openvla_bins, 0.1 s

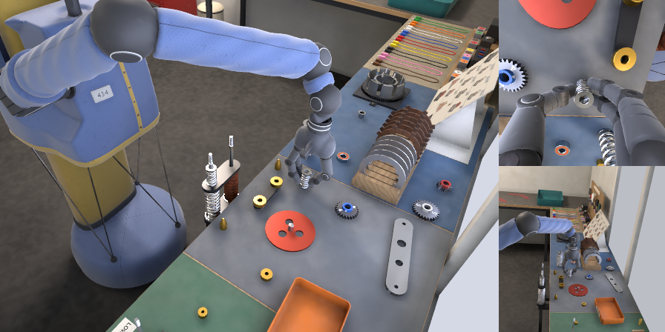R 165 34 1068, -7 74 67, -82 -43 38, 17, tips 0 -20 176, 15 18 178, -15 19 178. Base. Camera 782, 3 -73 -68

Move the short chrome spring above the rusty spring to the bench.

128 128 128 128 128 128 30 128 117 131 128 137 131 128 135 131 128 128 128
